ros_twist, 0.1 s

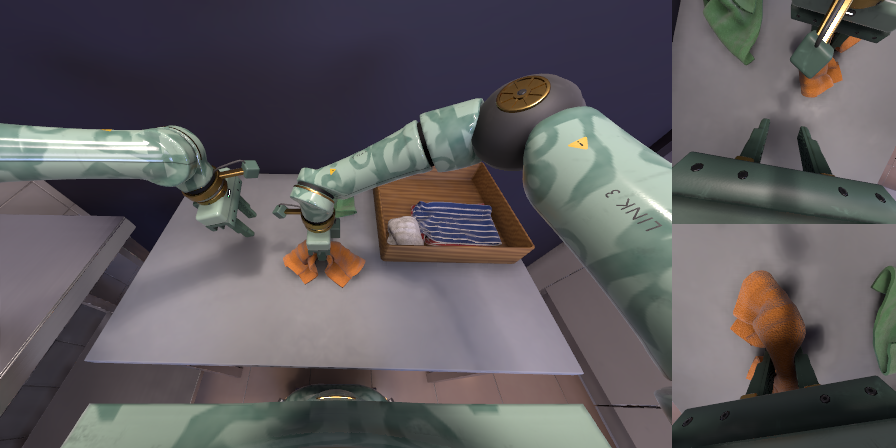R 450 35 847, 2 -1 -100, 100 1 2, 25. L 468 198 938, 15 -22 -96, -99 -8 -14, 40. Base. Head 0 52. Camera 153 0 1337, 62 0 -79, 0 -100 0

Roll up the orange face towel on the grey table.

right_twist: {linear: {x: 0.078, y: 0.001, z: -0.053}, angular: {x: 0.00, y: 0.00, z: 0.00}}
right_gripper: {position: 0.024}
left_twist: {linear: {x: 0.000, y: 0.000, z: 0.000}, angular: {x: 0.00, y: 0.00, z: 0.00}}
left_gripper: {position: 0.040}
cmd_vel: {linear: {x: 0.000, y: 0.000}, angular: {z: 0.00}}
head: {pan: 0.00, tilt: 0.00}
